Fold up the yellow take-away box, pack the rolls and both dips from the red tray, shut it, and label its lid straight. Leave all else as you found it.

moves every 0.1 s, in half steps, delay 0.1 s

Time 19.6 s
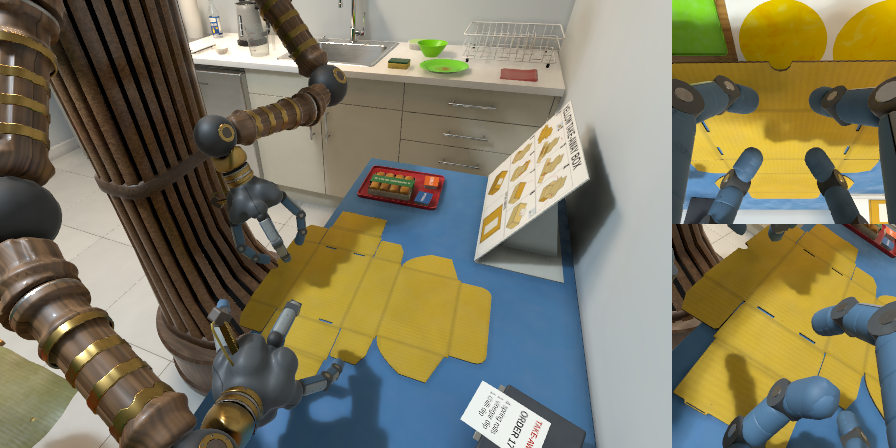C537 R474631346514545588590532470195t500382677i545500679m488608679r526500613e390565350 L465636409536592485467528590065t500542679i542500679m500458679r458500679e493577509

L500498502
R500498504 L502498502
hold
R500498504
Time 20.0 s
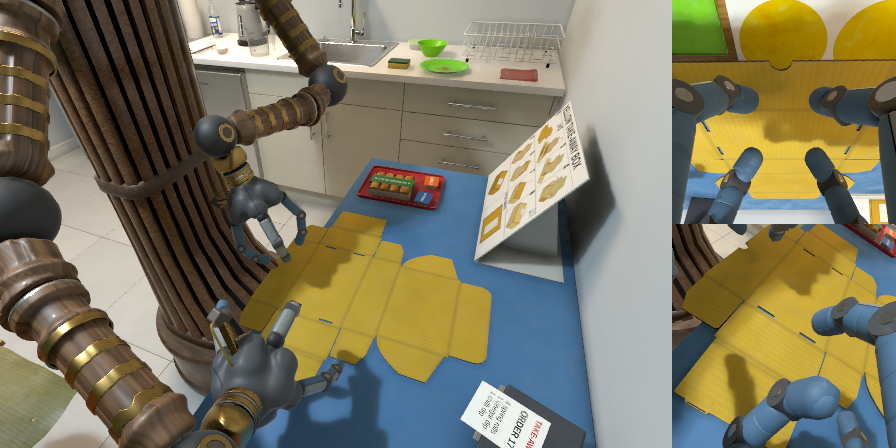C537 R474631346514545588590532470195t500382677i545500679m488608679r526500613e390565350 L465636409536592485467528590065t500542679i542500679m500458679r458500679e493577509

hold
hold
R502502500500498500500 L500520498500498500500
R506506496 L503538492
R506508496500498500500 L502542494500498500500
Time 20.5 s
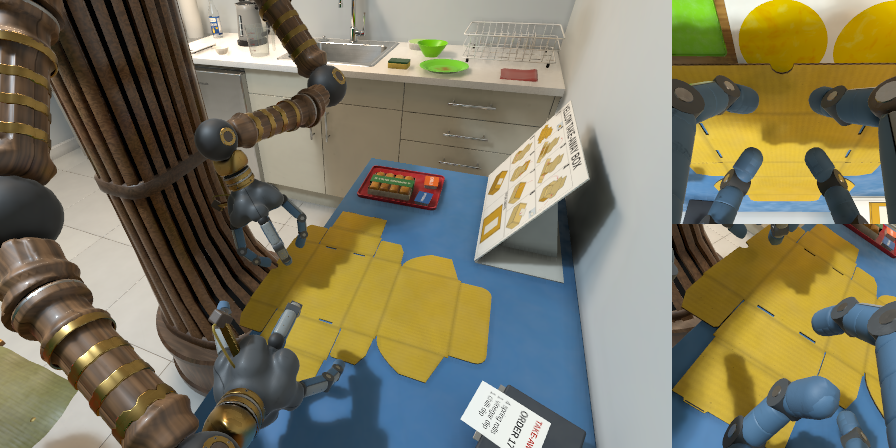C537 R474632346513545589590532471195t500382677i545500679m488608679r526500613e391565350 L465639408536592485466527590065t500542679i542500679m500458679r458500679e492577509

R504508496500496500500 L500534500
L498526502
R500498502 L500518504e500498498
L500514502
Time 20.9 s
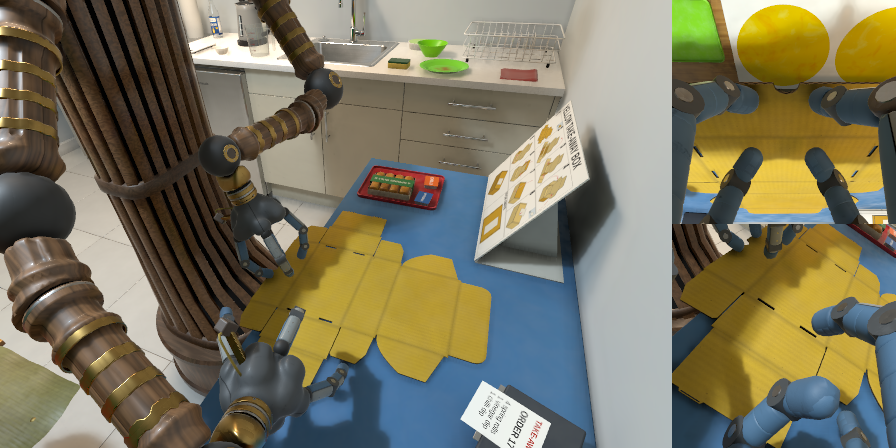C537 R475634345511544589591532473195t500382677i545500679m488608679r526500613e396563349 L466646407536592486466527590064t500542679i542500679m500458679r458500679e490579509

L500516502
L500516502
L500514502
L500510504
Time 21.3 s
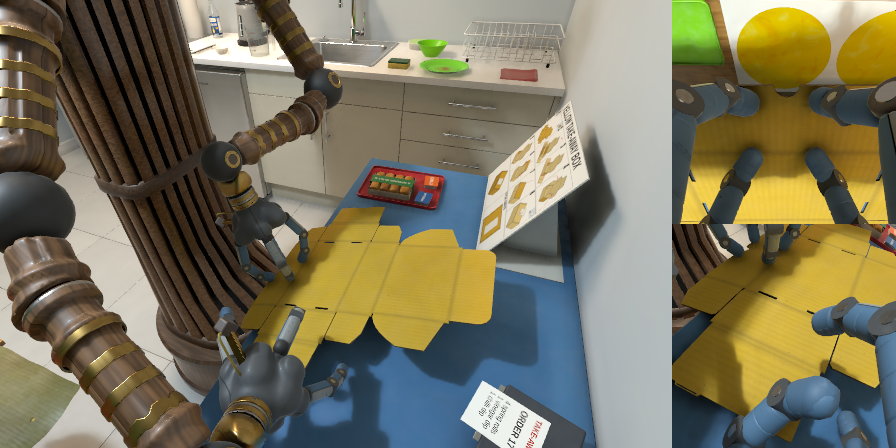C537 R475634345511544589591532473195t500382677i545500679m488608679r526500613e397563349 L466649407536592485466528590064t500542679i540499678m500458679r458500679e489579509

Li503502501
hold
hold
Lt500501501i504503501r501501500
R500498504
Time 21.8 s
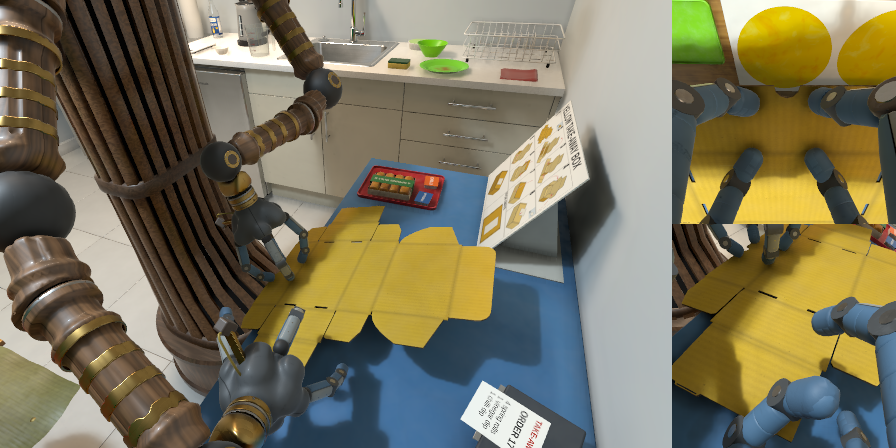C537 R475634345511545589591532473195t500382677i545500679m488608679r526500613e397563349 L466649407536592485466528590064t500541678i540499678m500458679r458499679e489579509

R507500516506494502500
R516504529512488505500 Lm501501500
R526508538514484507500 Lt500502501i503501501
R525506544514482507500e619472516 Lr500501500
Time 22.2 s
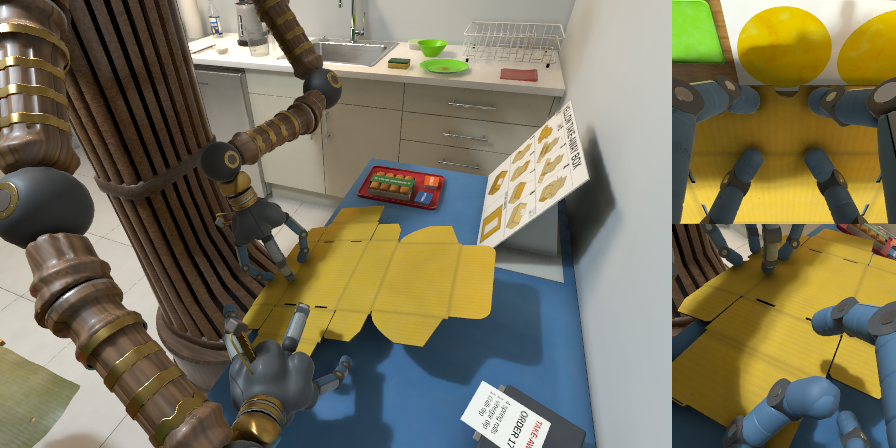C537 R477635349505539592591535480195t500382677i545500679m488608679r526500613e404562349 L465649407536592485466528590064t500541679i542501678m500457679r458500679e489579509

R521500539510482505500e605472519
R516496531506486500500e581480521
R514498529504488500500e571482525 Lr500501500
R512498531502488500500e577482525 Lm501502500
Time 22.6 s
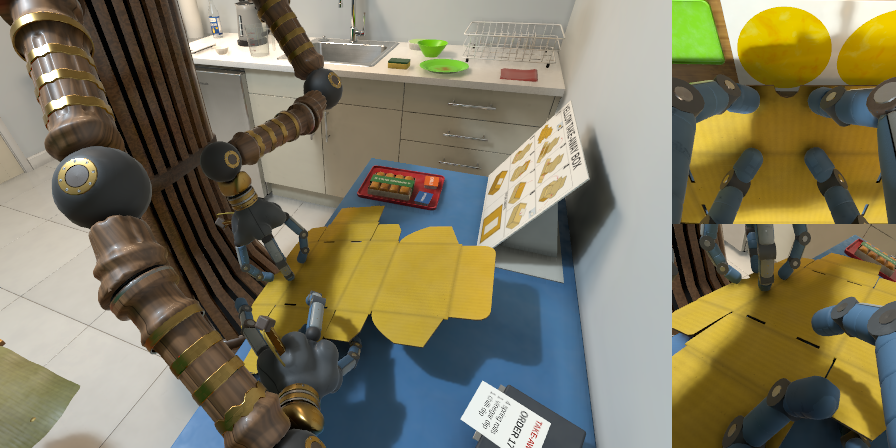C537 R482635356493532594592538493195t500382677i545500679m488608679r526500613e423557353 L466649407536592485466528590064t500541679i542501678m500458679r458500679e489579509

R508496529502488502500e572482531 Li503500502
R502496526502492502500e556492528 Lt500503501
R501496520502496500500e541498523
R501494510500496500500e532496524 Li503499501
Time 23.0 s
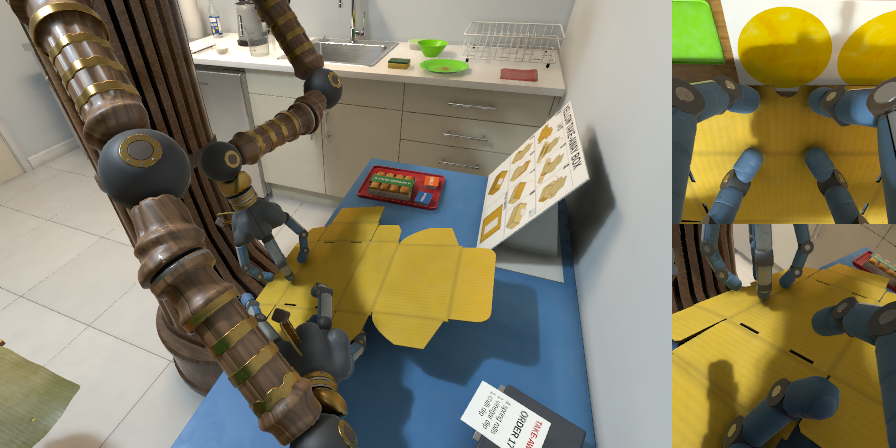C537 R484636361486530594592539501195t500382677i545500679m488608679r526500613e436554358 L466649407536592485466528590064t500542679i542501679m500458679r458500679e489579509

R502492504498498498500e527500518
R502492506 Lt500502500
R497494508500500500500
R495494508
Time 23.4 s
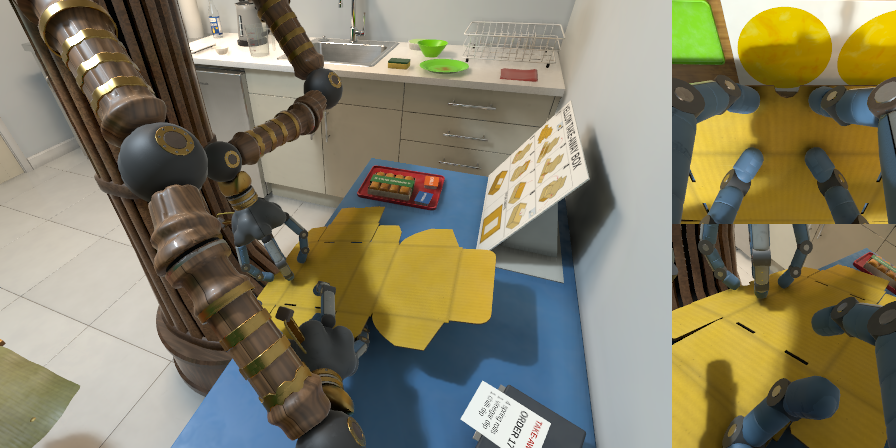C537 R485635361485531594592539502195t500382677i545500679m488608679r526500613e441554362 L465649407536592485466528590064t500542679i542501679m500458679r458500679e489579509

Lm501501501
Li504499502
hold
L502508502i504498502
hold
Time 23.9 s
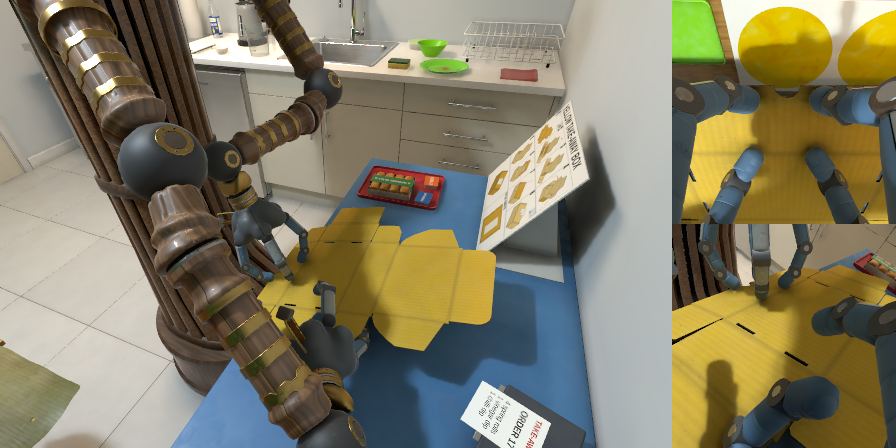C537 R485635361485531594592539502195t500382677i545500679m488608679r526500613e441554362 L465649407536592485466528590065t500543679i542501679m500459679r458501679e489579510

Lr500499500
Re493496489
Re478490472 Lm501500500
Re470490462 Lt500500501
Re470494464 L502506502
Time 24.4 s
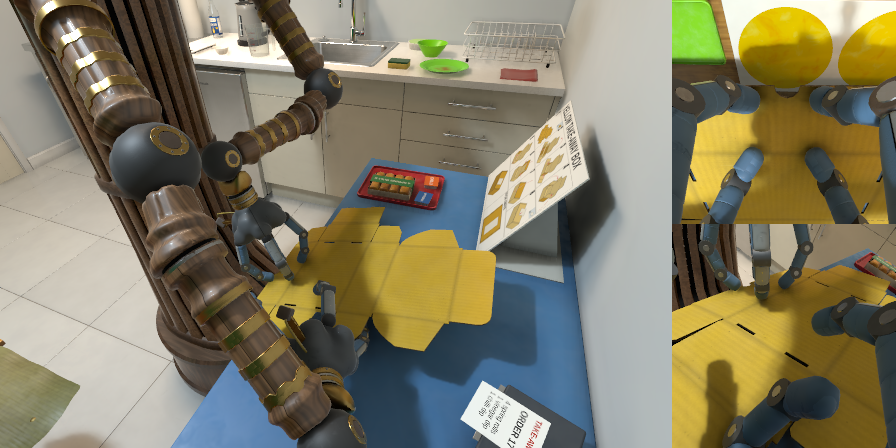C537 R485635361484531594592539502195t500382677i545500679m488608679r526500613e439553359 L465649407536592484466528590065t500543679i542501679m500459679r458500679e489579510

Re474500470 Le502512494
R498494504e478502474 Li505498501m502500500e502514494
Re481504479 Le502516494
Re487508485 Le502514494
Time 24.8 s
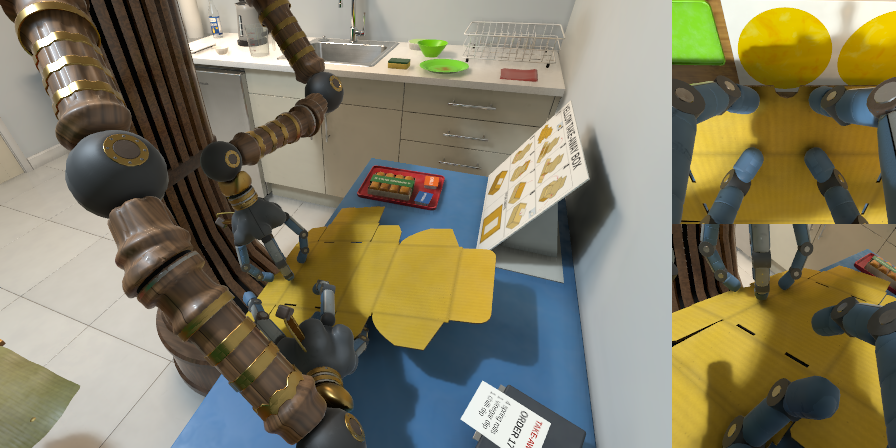C537 R485635361485531594592539502195t500382677i545500679m488608679r526500613e431551350 L465649407536592485466528590064t500542679i542500679m500458679r458500679e490582509

Re493508489 L502508502m502500501r499500501e502512494
Re498508494 Li503499501e502510494
Lr499501501
R498498504 Lt500501500
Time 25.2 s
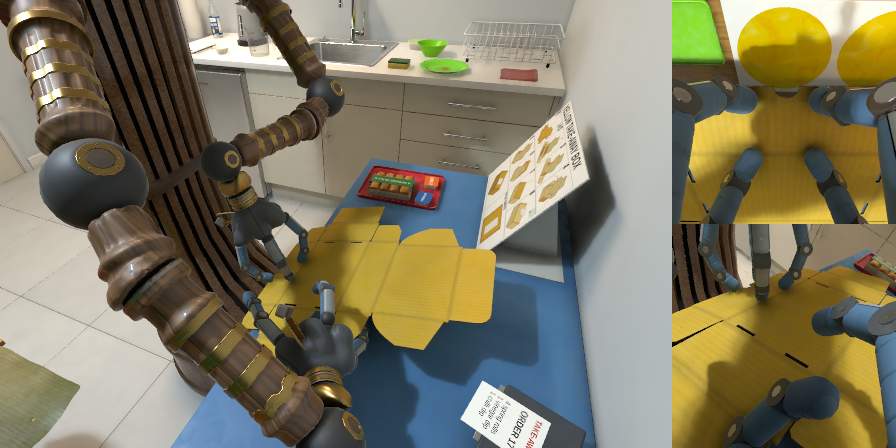C537 R485635361485531594592539502195t500382677i545500679m488608679r526500613e427552346 L465649407536592485466528590064t500542679i543499679m500458679r458499679e491585509

hold
hold
R503500508500496500500 Li502500501
R507500514502492500500 L502506502
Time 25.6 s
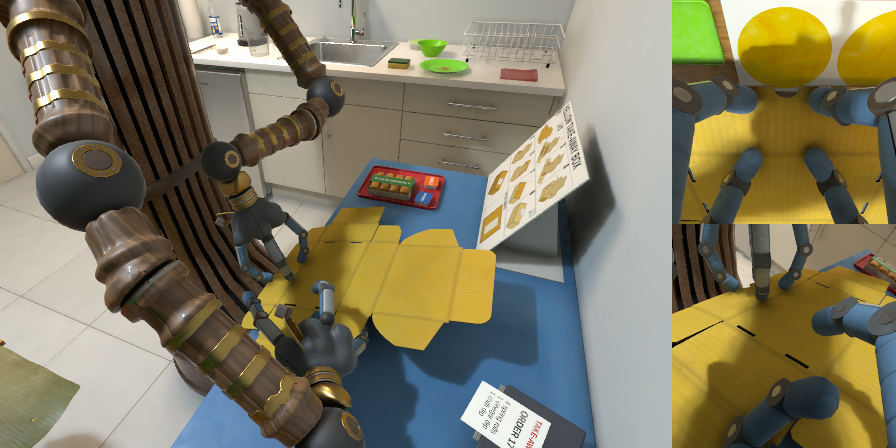C537 R485635362484531594592539503195t500382677i545500679m488608679r526500613e428552346 L465649407536592485466528590064t500542679i543499679m500458679r458500679e491585509

L504496502t500500499
L504480500
L504458500502498500500i500500501m500500499
L506446500502498502500i499500500m499500499r500500499
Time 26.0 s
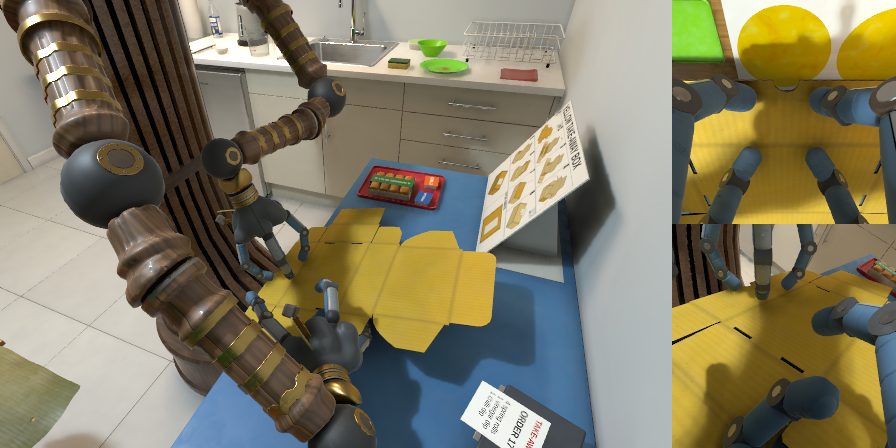C537 R486635363481530594592539506195t500382677i545500679m488608679r526500613e431553348 L466646407536592485466527590065t500542678i545500680m502458679r458500679e491584508

L526458496505500512500t500500501i498500499
L551478491510500525500i498500499m499500500e528480498
L565490488512500531500e530478498
L565494488512500533500e526478496
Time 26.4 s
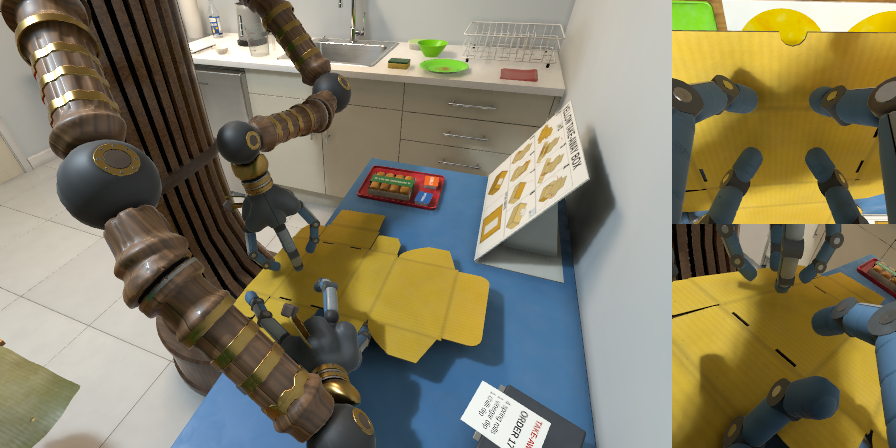C537 R485635363482530594592539506195t500382677i545500679m488608679r526500613e430553348 L473639405524597491462518591065t500542679i543500679m500458679r458500678e495581508

L563496488512500533500
L565500488512500529500
L561514492507500518500
L552528495501500508500
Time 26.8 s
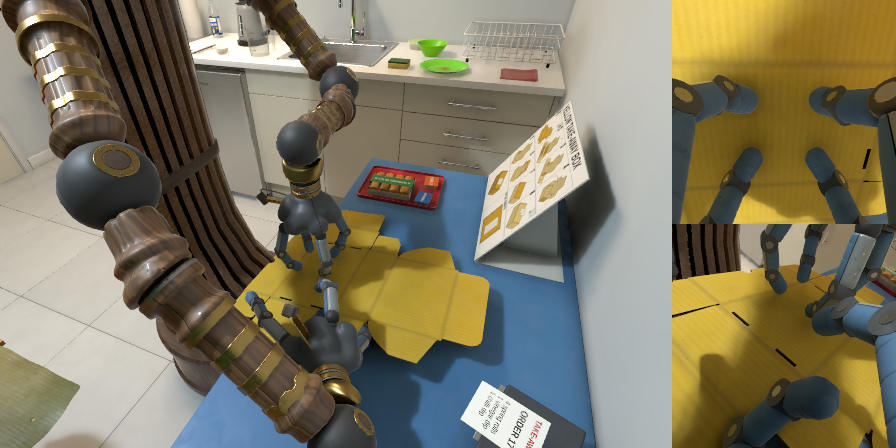C537 R486635363481530594592539506195t500382677i545500679m488608679r526500613e430553348 L487639403502600500460500592064t500542679i543500679m500458679r458500678e500577506

L530536500
L510538501
L500542504
L498542504m498497502e492504495
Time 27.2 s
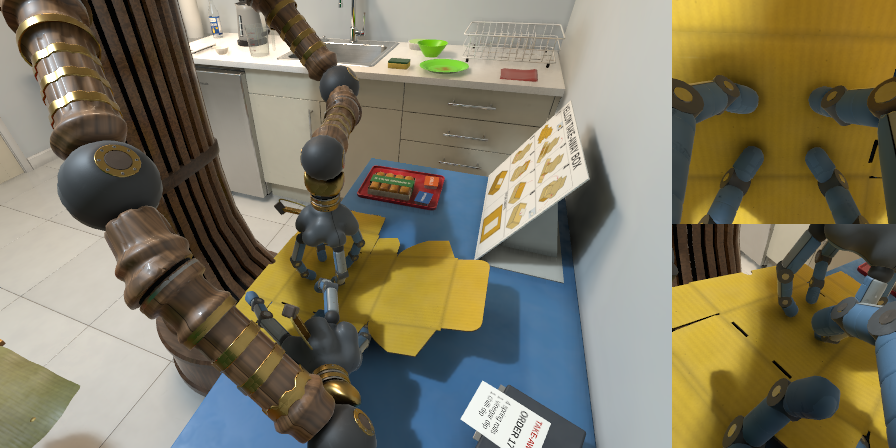C537 R485635363481530594592540506195t500382677i545500679m484609678r526500613e430553348 L493647402500600500460500592063t500542679i542499679m501460678r457500678e500577506

L496532506r501500501e496500494
hold
Lt500498500i497501500m499502500r502500500
Lt500494498i492501498m499507498r507500498
